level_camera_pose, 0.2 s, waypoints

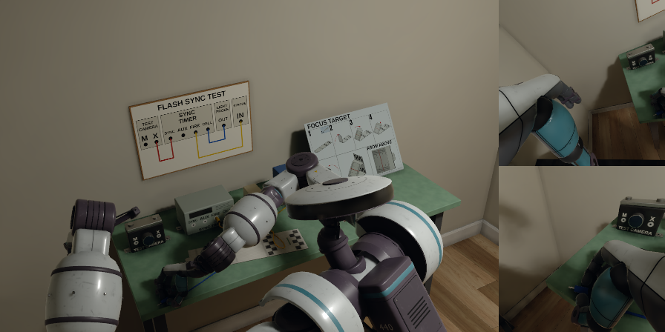R -332 1162 1163, -40 83 -39, -70 0 72, 8, tips 25 38 133, 27 78 135, 9 54 93. L -436 836 959, 0 100 0, 72 0 -69, 119, tips 22 14 152, 30 -130 154, 6 -130 154. Base. Camera 1162, -3 50 86, 100 6 0
R417791541460583461430500572008t500500500i500500500m500500500 L391709490500600500572500431119t500500500i500500500m500500500 B500500500

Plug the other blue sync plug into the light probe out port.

R417791541460583461430500572003t499502500i500495500
